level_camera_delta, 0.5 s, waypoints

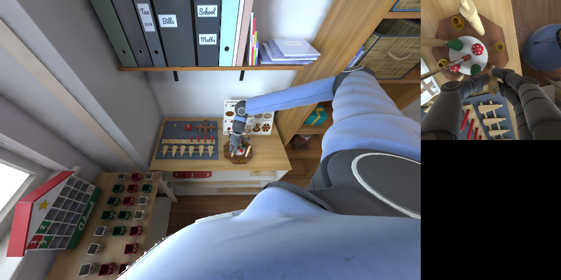R 168 860 557, 1 100 0, -32 0 -95, 2, tips 0 -13 176, 15 11 177, -15 12 178. Base. Head -23 53. Camera 980, 0 80 60, 100 0 0

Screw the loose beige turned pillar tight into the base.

R502500497500613499498t500520490i500486494m500483493 B500500500 E501500
